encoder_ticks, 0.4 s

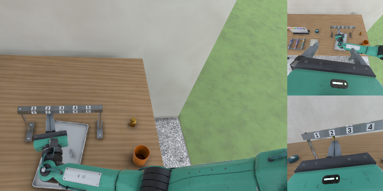R joints 33 -9 -14 33 -108 -64 -61, 776 -236 119, 72 -68 10, -69 -73 0, 1. L joints 46 34 -34 125 -121 80 2, 566 89 458, 49 -60 -63, -83 -54 -14, 110. Torso joints 837. Camera 327 65 902, 21 -61 -77, -85 -50 16
2427,1951,1894,2426,819,1316,1350,1,2576,2439,1661,3466,674,2958,2065,110,837

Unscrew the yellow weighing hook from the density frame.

2471,1934,1905,2341,822,1267,1369,0,2576,2440,1661,3466,674,2958,2065,110,837
